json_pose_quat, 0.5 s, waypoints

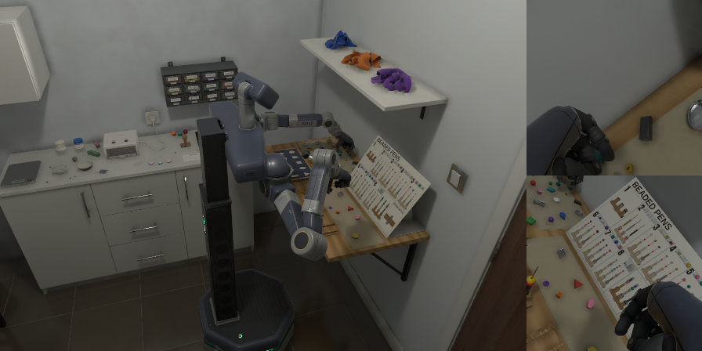R 321 -230 1123, 0 0 -100, 87 50 0, 12, tips 18 28 106, 17 66 108, 6 43 74, -10 40 66, -21 39 60. L 656 320 916, -1 -1 -100, -100 4 1, 11, tips 18 -28 106, 18 -65 108, 6 -43 74, -10 -40 66, -22 -39 59. Base. Camera -297 -1358 2062, 23 79 -57, 96 -28 0
{"right": {"position": [0.321, -0.230, 1.123], "rotation": [0.001, -0.501, -0.866, 0.000], "gripper": 0.012, "thumb": [0.018, 0.028, 0.106], "index": [0.017, 0.066, 0.108], "middle": [0.006, 0.043, 0.074], "ring": [-0.010, 0.040, 0.066], "little": [-0.021, 0.039, 0.060]}, "left": {"position": [0.656, 0.320, 0.916], "rotation": [0.008, 0.693, -0.721, 0.001], "gripper": 0.011, "thumb": [0.018, -0.028, 0.106], "index": [0.018, -0.065, 0.108], "middle": [0.006, -0.043, 0.074], "ring": [-0.010, -0.040, 0.066], "little": [-0.022, -0.039, 0.059]}, "base": [0.000, 0.000, 0.000]}

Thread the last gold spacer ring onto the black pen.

{"right": {"index": [0.017, 0.066, 0.107], "middle": [0.006, 0.044, 0.073]}, "left": {"position": [0.673, 0.334, 0.889], "rotation": [0.002, 0.705, -0.709, 0.001], "little": [-0.021, -0.039, 0.059]}}
